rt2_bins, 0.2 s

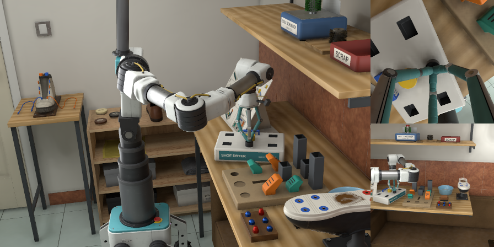R 499 -261 94, 1 0 -100, -93 -36 -1, 0, tips 0 -3 197, 4 2 197, -2 3 197. Base. Camera 203 -1986 888, 2 92 -38, 100 -5 -5

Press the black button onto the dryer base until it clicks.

0 128 128 128 128 128 128 129 128 128 128 128 128 128 128 128 128 128 128 128
